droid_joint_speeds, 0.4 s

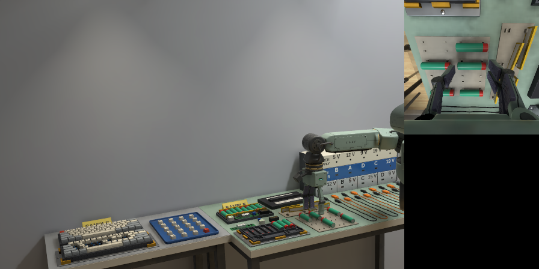R joints 59 104 -80 123 -72 91 -11, 617 31 845, 0 0 -100, 97 -25 0, 69. Torso joints 561. Camera -548 1328 1453, 81 -56 -18, -58 -82 -6

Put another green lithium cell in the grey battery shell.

[0.00, -0.03, -0.06, 0.02, -0.06, -0.04, 0.01, 0.42, 0.000]
